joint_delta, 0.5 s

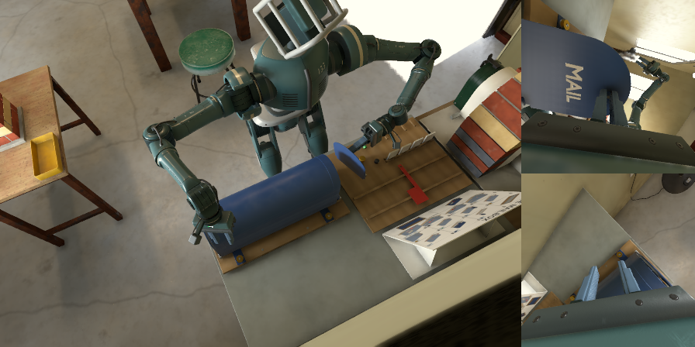R joints 122 78 -109 93 -87 86 48, 473 -473 1067, 29 0 -96, -53 -83 -16, 36. L joints 53 70 -72 129 136 -27 21, 350 73 1002, 12 -96 -27, 7 -26 96, 7. Torso joints 390. Base. Camera 825 -420 2023, -47 13 -87, 42 90 -9

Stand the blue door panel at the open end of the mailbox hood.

R500501500501499499501500 L356317610351591352301493 B500500500
